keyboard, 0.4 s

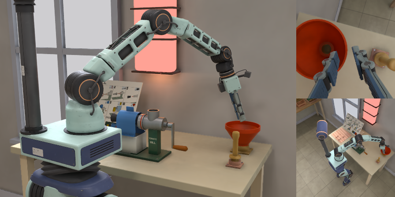R 396 391 1545, 33 94 1, 4 -1 -100, 31. Base. Camera 573, 0 20 98, 100 1 0

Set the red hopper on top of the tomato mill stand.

> d17 f17 s2
